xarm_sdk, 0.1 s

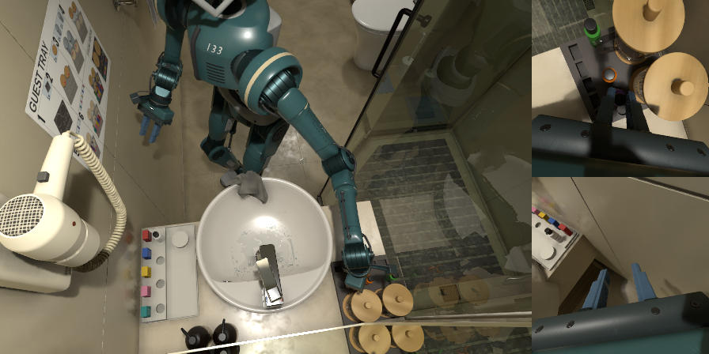R 369 -41 982, 66 14 -74, 20 -98 0, 35. L 127 758 902, -15 34 -93, 91 42 1, 18. Base. Camera 458 641 1912, -29 -30 -91, -76 64 3
right.set_servo_cartesian([368.6, -41.4, 981.9, -179.6, -42.6, 11.5])
right.set_gripper_position(272)
left.set_servo_cartesian([127.3, 757.8, 901.6, 179.6, -22.1, 114.7])
left.set_gripper_position(136)
base.move(0.0, 0.0, 0.0)

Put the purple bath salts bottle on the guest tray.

right.set_servo_cartesian([368.6, -41.4, 982.0, -179.6, -42.6, 11.5])
left.set_servo_cartesian([128.4, 756.8, 898.6, 179.4, -22.6, 114.8])
left.set_gripper_position(91)
base.move(0.1, -0.1, 0.0)
